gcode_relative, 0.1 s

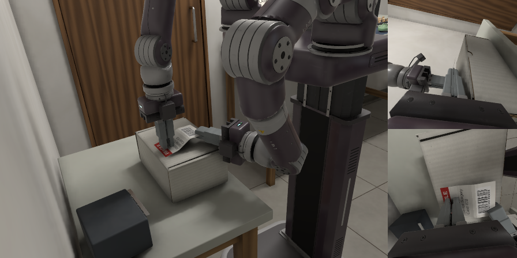R 427 22 967, 0 0 -100, -100 -2 0, 8. L 340 46 974, 44 -90 0, 0 0 -100, 0. Base. Camera 647 672 1346, -37 -81 -46, -89 45 -8

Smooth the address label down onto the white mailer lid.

T1 G91 G1 X0.1 Y0.0 Z-3.2 A0.2 B0.0 C-0.1 S9.1
